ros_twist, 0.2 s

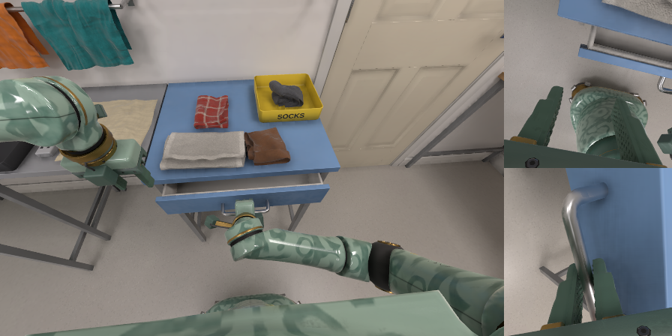R 401 -5 716, 60 0 -80, 80 0 60, 12. L 411 232 914, 8 -1 -100, 1 -100 1, 50. Base. Head -5 55. Camera 173 -6 1281, 57 -5 -82, -9 -100 0

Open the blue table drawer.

right_twist: {linear: {x: -0.073, y: 0.001, z: 0.000}, angular: {x: 0.00, y: 0.43, z: 0.01}}
right_gripper: {position: 0.000}
left_twist: {linear: {x: 0.000, y: 0.000, z: 0.000}, angular: {x: 0.00, y: 0.00, z: 0.00}}
left_gripper: {position: 0.050}
cmd_vel: {linear: {x: 0.000, y: 0.000}, angular: {z: 0.00}}
head: {pan: 0.00, tilt: 0.00}
